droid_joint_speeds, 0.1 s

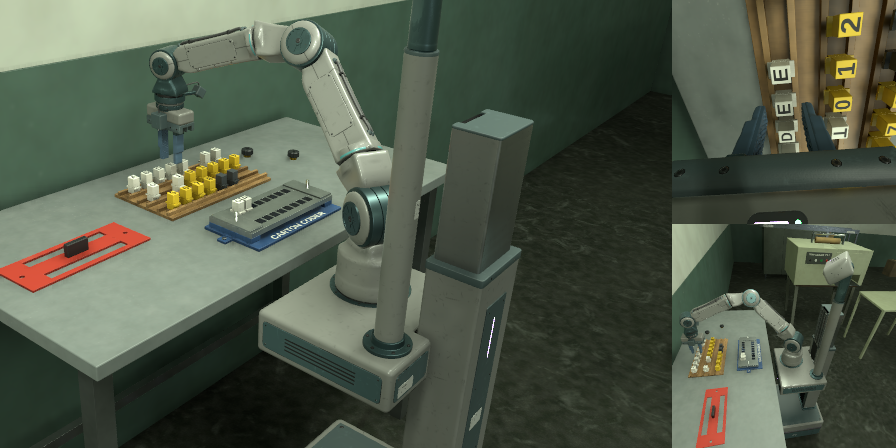R joints 26 43 41 76 -29 70 -74, 658 -22 70, 1 0 -100, -100 -1 -1, 36. Torso joints 430. Base. Camera -621 1141 723, 51 -75 -43, -81 -59 7

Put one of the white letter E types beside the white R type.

[0.01, 0.10, 0.01, 0.10, -0.10, -0.15, 0.08, 0.68, -0.004, 0.000, 0.000, 0.00]
